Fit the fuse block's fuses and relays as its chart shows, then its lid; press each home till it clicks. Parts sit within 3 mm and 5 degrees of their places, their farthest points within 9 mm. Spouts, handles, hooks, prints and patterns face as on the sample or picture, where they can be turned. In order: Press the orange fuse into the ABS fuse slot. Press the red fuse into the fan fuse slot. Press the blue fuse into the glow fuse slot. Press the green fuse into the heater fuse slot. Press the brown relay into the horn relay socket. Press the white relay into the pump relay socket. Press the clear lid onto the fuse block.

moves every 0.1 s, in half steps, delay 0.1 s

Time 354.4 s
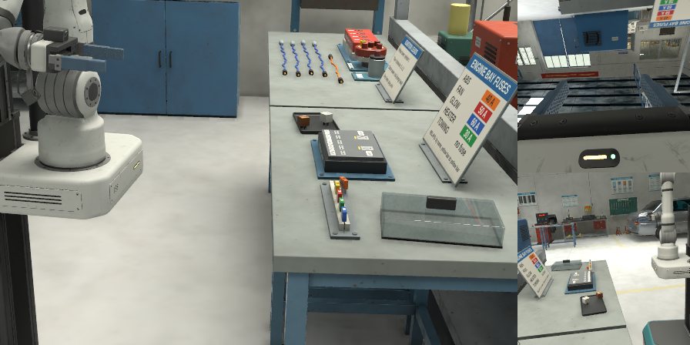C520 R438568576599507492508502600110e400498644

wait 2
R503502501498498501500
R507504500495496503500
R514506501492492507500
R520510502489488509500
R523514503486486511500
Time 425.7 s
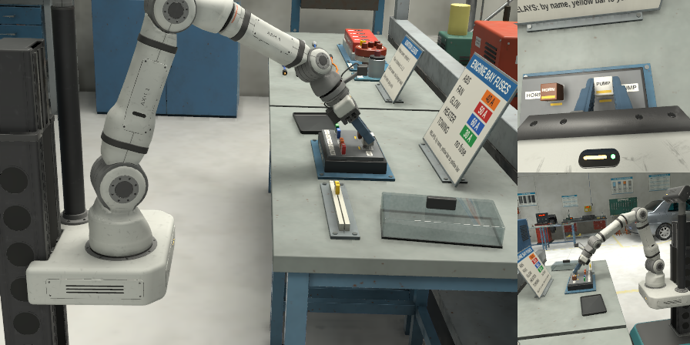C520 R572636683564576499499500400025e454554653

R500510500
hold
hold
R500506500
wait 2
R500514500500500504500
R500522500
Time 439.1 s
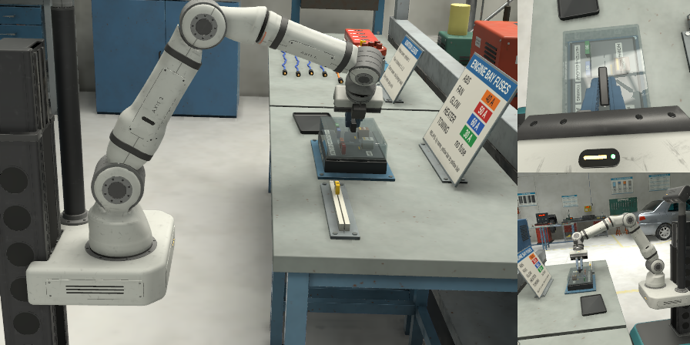C520 R562629696500576565600500500013e472561648

R501494497
hold
R499496498500500500515
hold
hold
R499496498
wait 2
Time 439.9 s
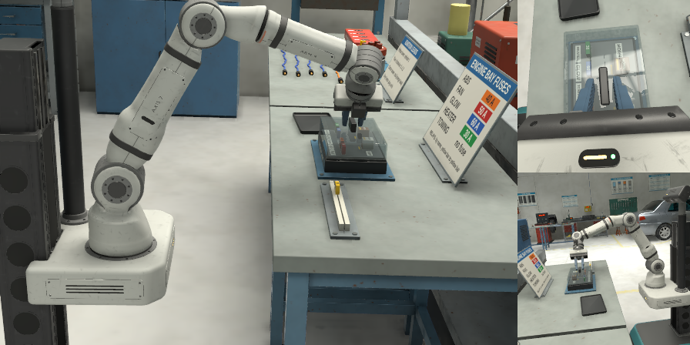C520 R562629696500576565600500500028e472561648

hold
R500492500
R500480500
R498462501
R495444499
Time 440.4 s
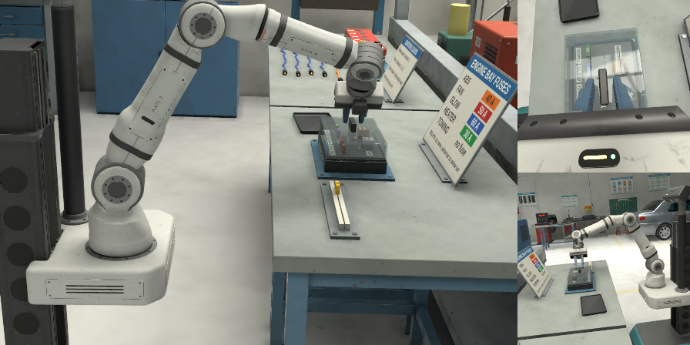C520 R562624696500576565600500500028e471560648

R481432492
R465428488
R454440486
R454458486
R465476488
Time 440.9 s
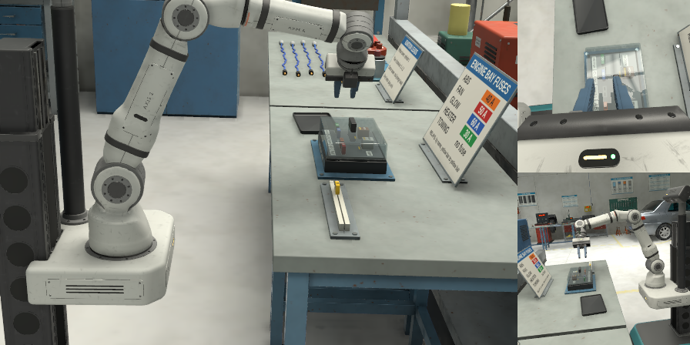C520 R553608693501576564600500499028e460556646

R477486493
R489494497
hold
hold
hold
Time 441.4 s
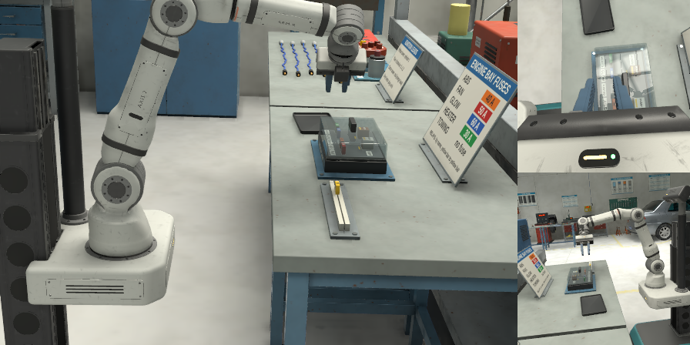C520 R550607692500576565600500499028e457555645

hold
hold
hold
hold
hold
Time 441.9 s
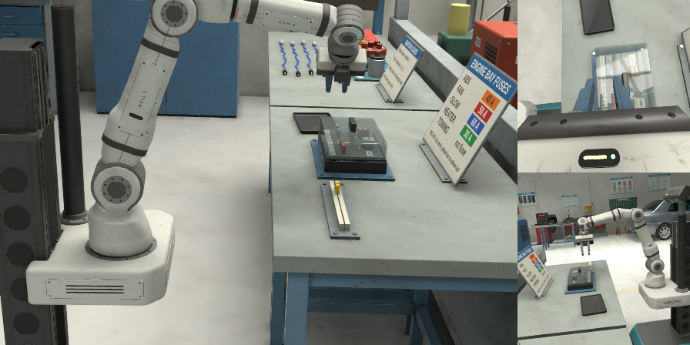C520 R550607692500576565600500500028e457555646

done
